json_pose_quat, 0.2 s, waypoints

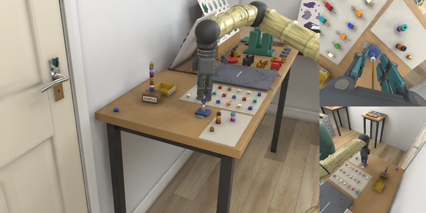R 648 -186 84, 0 0 -100, 0 100 0, 34. Base. Camera 740 942 569, 6 -90 -43, -100 -6 -1
{"arm": {"position": [0.648, -0.186, 0.084], "rotation": [0.000, -0.001, -1.000, 0.001], "gripper": 0.034}, "base": [0.000, 0.000, 0.000]}

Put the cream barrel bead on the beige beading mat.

{"arm": {"position": [0.648, -0.186, 0.085], "rotation": [0.000, -0.002, -1.000, -0.001], "gripper": 0.004}}
